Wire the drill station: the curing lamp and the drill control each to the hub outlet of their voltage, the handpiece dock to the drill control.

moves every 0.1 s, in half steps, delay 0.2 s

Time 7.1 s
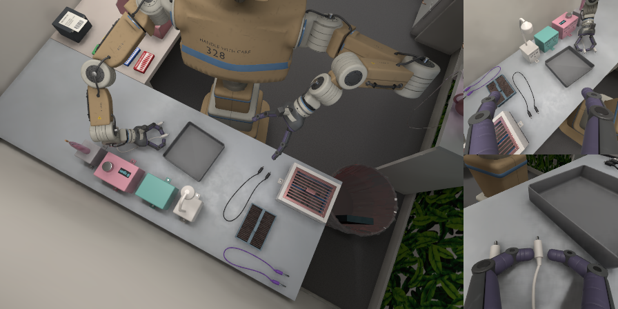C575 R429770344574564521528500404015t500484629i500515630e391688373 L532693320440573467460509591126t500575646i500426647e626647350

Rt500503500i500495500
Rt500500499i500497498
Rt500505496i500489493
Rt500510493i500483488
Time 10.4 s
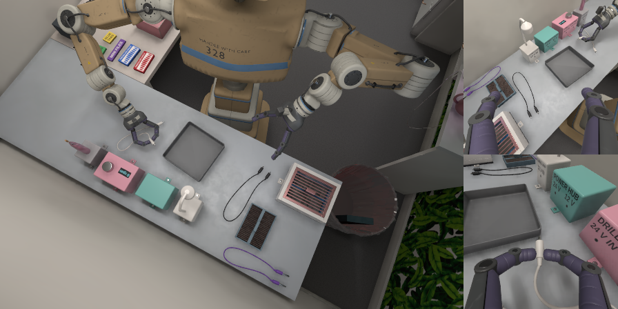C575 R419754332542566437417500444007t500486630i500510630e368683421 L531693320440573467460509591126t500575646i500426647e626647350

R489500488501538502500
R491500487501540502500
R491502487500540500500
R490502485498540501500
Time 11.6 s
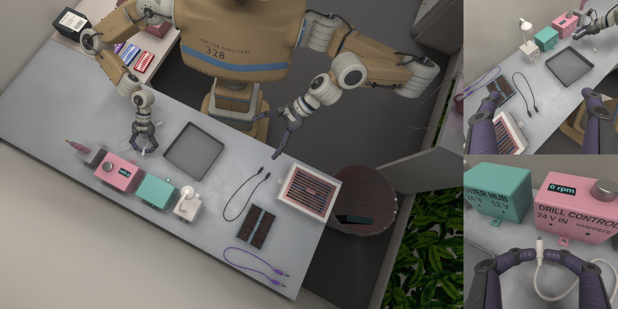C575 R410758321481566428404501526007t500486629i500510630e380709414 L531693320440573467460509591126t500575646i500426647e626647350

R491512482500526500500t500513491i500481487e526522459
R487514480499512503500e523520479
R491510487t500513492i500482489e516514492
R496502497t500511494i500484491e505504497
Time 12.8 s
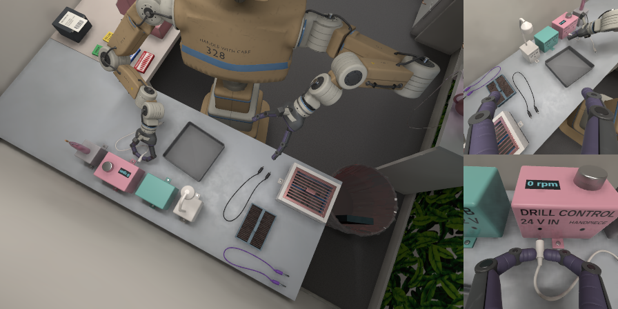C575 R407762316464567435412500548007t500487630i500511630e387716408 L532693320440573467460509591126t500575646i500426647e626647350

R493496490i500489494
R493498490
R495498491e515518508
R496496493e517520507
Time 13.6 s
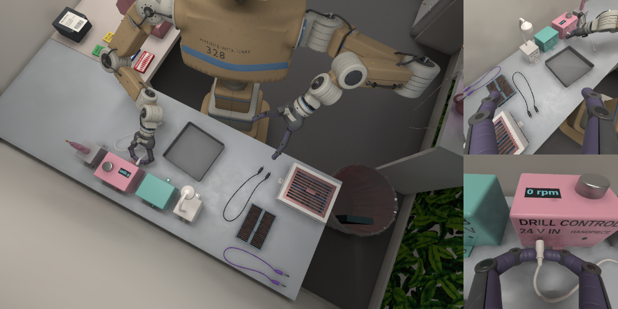C575 R405762312463564432412500548007t500487630i500511630e389717407 L532693320440573467460509591126t500575646i500426647e626647350

R498498496t500512492i500482489
R498498496t500513491i500480487
R495496496t500515490i500478485
R495496494i500477484
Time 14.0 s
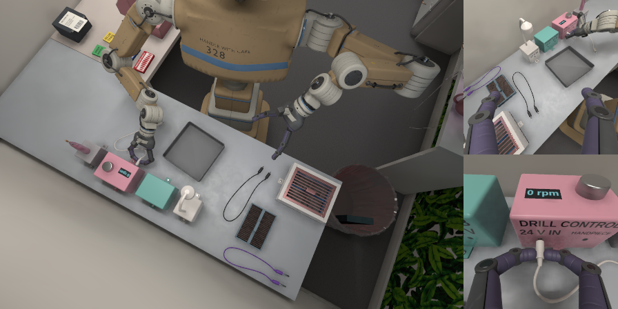C575 R405762312463564432412500548007t500487629i500511630e389717407 L532693320440573467460509591126t500575646i500426647e626647350

R494498492
R493498490
R495496491
R495496491
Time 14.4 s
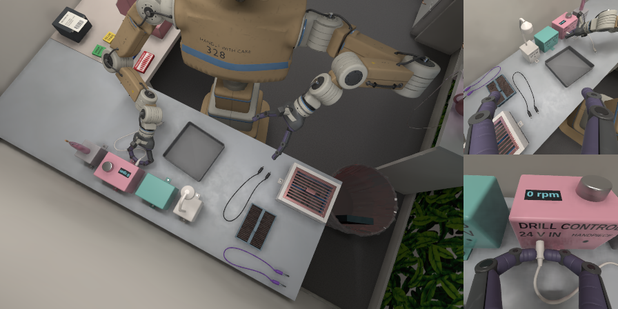C575 R404762311463564432412500548007t500487629i500511630e390718407 L532693320440573467460509591126t500575646i500426647e626647350

R493498490
R492498488
R491498487
R490498485
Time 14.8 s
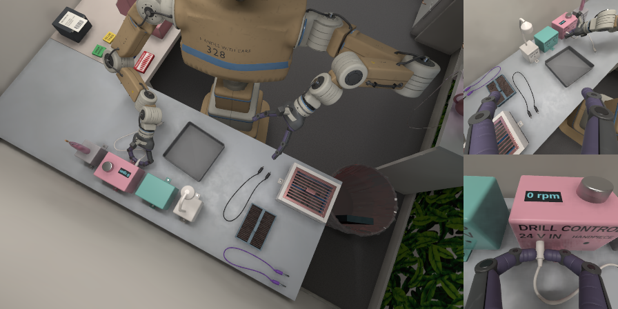C575 R404762311463564432412500547007t500487629i500511630e390719407 L532693320440573467460509591126t500575646i500426647e626647349

hold
hold
R495496494
R497496499t500511494i500481489
R498498501t500504498i500493497
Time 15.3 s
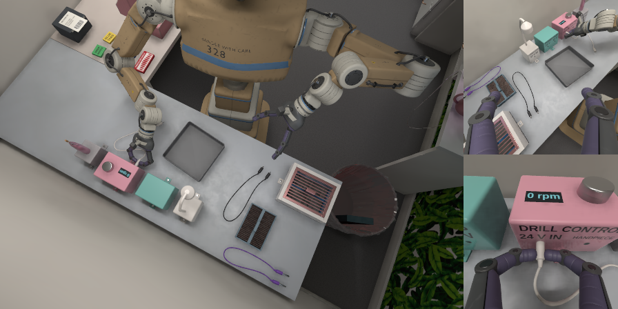C575 R404762311463564432412500547007t500487629i500511630e390719407 L532693320440573467460509591126t500575646i500426647e626647349

Rt500499500i500501500
Rt500497500i500503500
Rt500497500
Ri500502500
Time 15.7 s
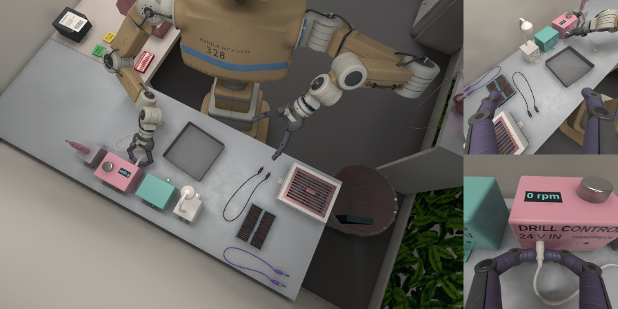C575 R404762311463563432412500548009t500486629i500512630e390718407 L532693320440573467460509591126t500575646i500426647e626647350

Rt500499500
Ri500502500
R502492504t500497501i500505501
R505470511
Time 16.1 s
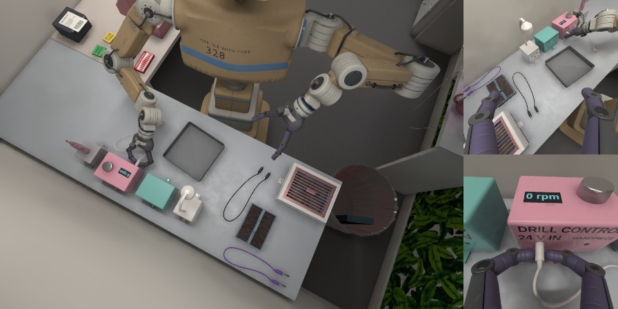C575 R404762310463563432412500548014t500484629i500514630e390718407 L532693320440573467460509591126t500575646i500426647e626647350

R509446518500498500500
R511444517500486500500e502514539
R509454513499472498500e528540564
R506460515498466501500e559560566
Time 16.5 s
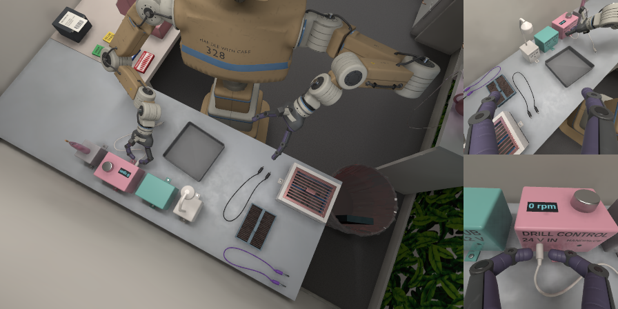C575 R406753313466564431410500544021t500481630i500519631e389718410 L532693320440573467460509591126t500575646i500426647e626647350

R498466519498466501500
R497468520500466500500e562544502
R498470523501464502500e515508481
R499470525503462501500e460472487
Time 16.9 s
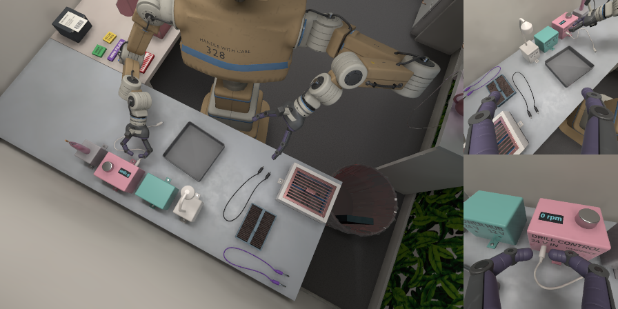C575 R407746316485563423402501520021t500481630i500519631e402730419 L532693320440573467460509591126t500575646i500426647e626647350

R501470524502462499500e435454500
R503470528502460499500e429446514
R505472531502460499500e431442524
R506474533500460500500e439442531
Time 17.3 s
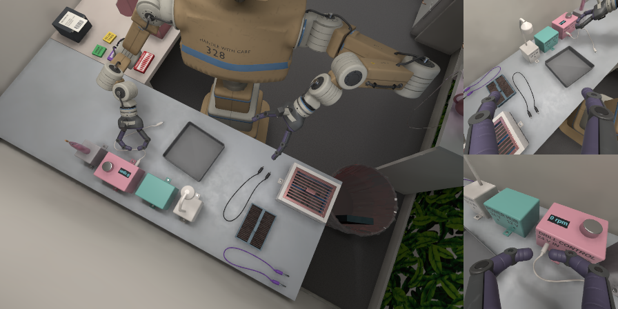C575 R408740321506563423400500492021t500481630i500519631e392722421 L531693320440573467460509591126t500575646i500426647e626647350

R506478533500460500500e448444531
R507482535500460500500e461452525
R508486537500460500500
R508490538500460500500
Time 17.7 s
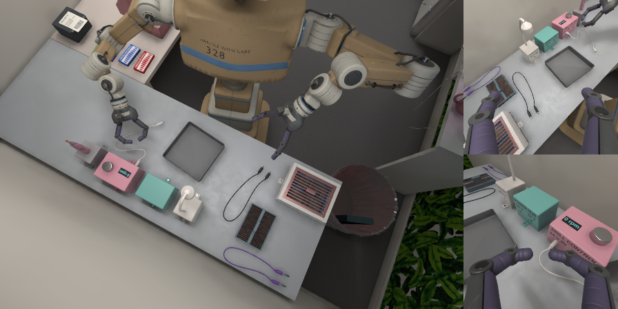C575 R410736329528564428407500464021t500481630i500519631e381711427 L531693320440573467460509591126t500575646i500426647e626647350

R508492538500460500500e475462513
R508494538500460500500e471454510
R510496537500460500500e477460503
R511500539500460500500e479460498
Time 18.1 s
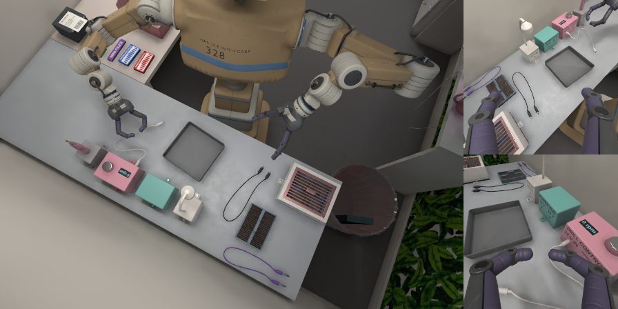C575 R412735337547564439421500439021t500481630i500519631e376703431 L531693320440573467460509591126t500575646i500426647e626647350

R509504540500460500500e477452494
R508510538502462499500e479458486
R508514534500462500500e484466477
R509518531500460500500e484466465
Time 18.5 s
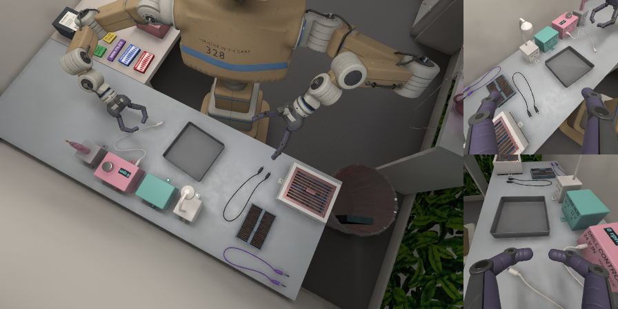C575 R414737345563564455442500419021t500481630i500519631e372695430 L531693320440573467460509591126t500575646i500426647e626647350

R508522529500460500500e490474458
R507526526500462500500e496488453
R505530522500462500500e500498439
R505534518501462502500e506504429
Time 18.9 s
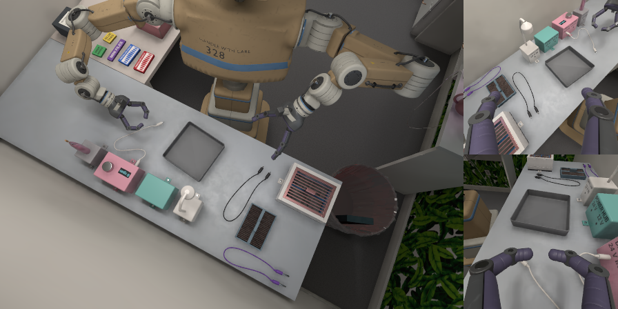C575 R416742351573563475468500405021t500481630i500519631e369689422 L531693320441573467460509591126t500575646i500426647e626647350

R506534515501460502500e513504419
R507534514501460502500e513494415
R507534510501460502500e517482410
R505536509501460502500e525476404
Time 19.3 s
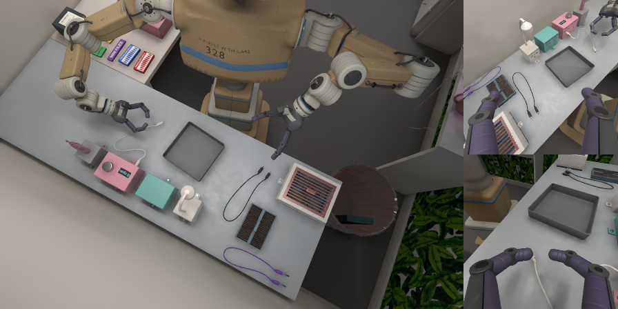C575 R417750355578563497496500400021t500481630i500519631e371689407 L531693320441573467460509591126t500575646i500426647e626647350

R505536509501460502500e537478400
R503532510499466503500e537484414
R500526509499476503500e533492438
R499518507501486502500e525496460
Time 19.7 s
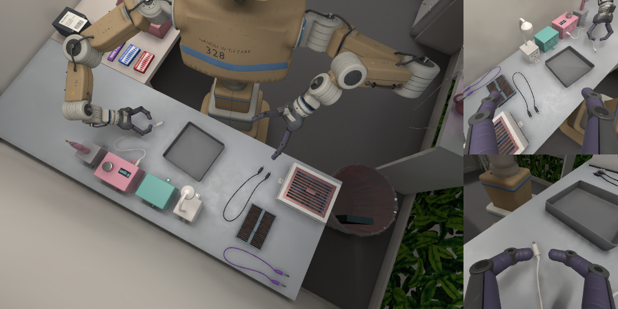C575 R417758356576563518523500403021t500481630i500519631e377685389 L531693319441573467460509591126t500575646i500426647e626647350

Re514500479
R502500504
hold
hold
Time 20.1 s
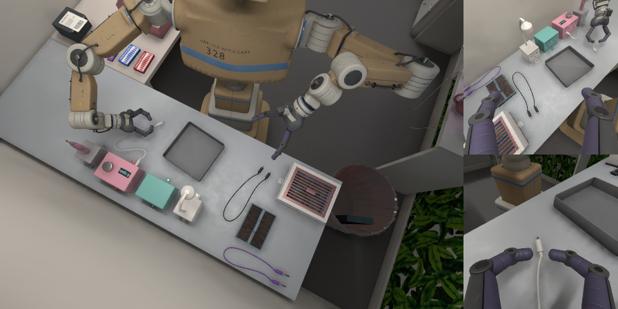C575 R417760357574563523529500404021t500481630i500519631e380685384 L531693320440573467460509591126t500575646i500426647e626647350

hold
hold
R505494506
hold
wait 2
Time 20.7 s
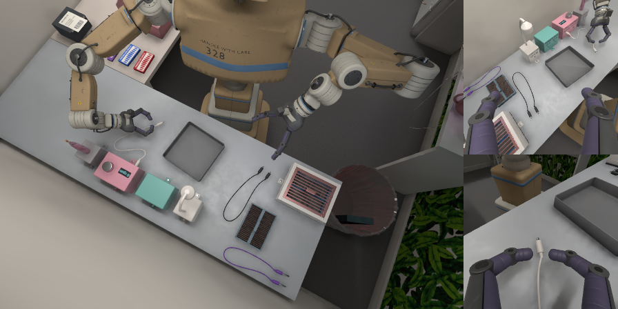C575 R417760358574563523529501404021t500481630i500519631e379685385 L531693320440573467460509591126t500575646i500426647e626647350

R512512505499500503500t500503500i500497500
R522528509t500503499i500497498e500510509
R525536510498500501500t500501500i500499500e503510505
R522538507t500502499i500496498e506512499
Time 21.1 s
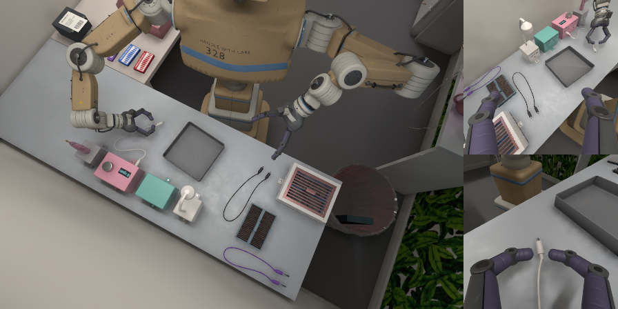C575 R419763358573564523529501404017t500483630i500517630e379686386 L531693320440573467460509591126t500575646i500426647e626647350

R513528504498502501500t500504498i500493497e506514499
R506516504t500506498i500491496
R502506504t500499502i500502502
Rt500497502i500505503
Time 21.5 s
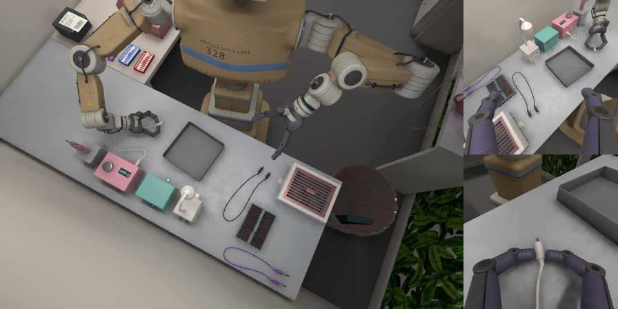C575 R422770359573564522529500404009t500486628i500512628e380688386 L531693320440573467460509591126t500575646i500426647e626647350

Rt500496502i500505503
Rt500500501i500499500
Rt500507497i500489495
Rt500512494i500482490
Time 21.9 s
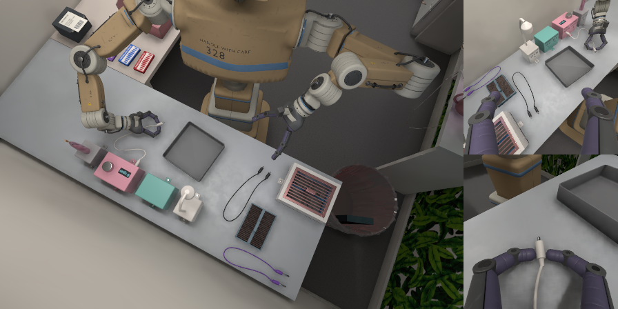C575 R422770359573564522529500404014t500485629i500515630e380688386 L532693320440573467460509591126t500575646i500426647e626647350

Rt500512493i500481488
Rt500513493i500482489
hold
hold
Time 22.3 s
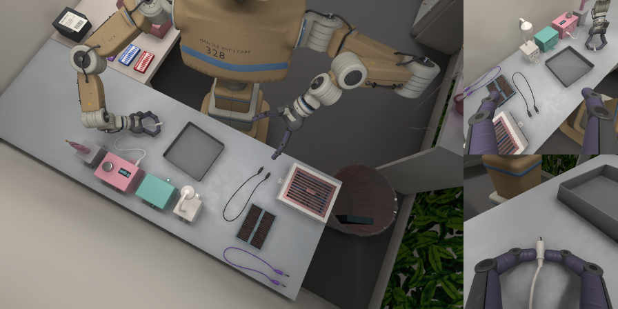C575 R422770359573565522529500404008t500487629i500512629e380689386 L531693320440573467460509591126t500575646i500426647e626647350

hold
R505474497500502500500
R510450493500508500500
R515440494500520500500t500509494i500486492
R520440499500532500500t500505497i500491496
